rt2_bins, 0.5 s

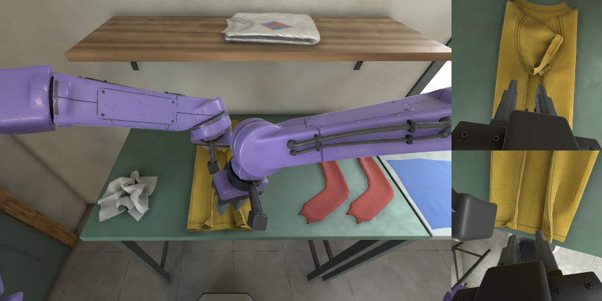R 340 -6 89, 1 22 -98, 36 -91 -20, 27. L 536 35 89, 49 0 -87, -7 -100 -4, 29. Base. Head 0 48. Camera 129 0 513, 67 0 -74, 0 -100 0

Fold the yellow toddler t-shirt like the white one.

0 125 84 133 115 122 168 175 97 167 130 123 147 170 176 128 128 128 128 128
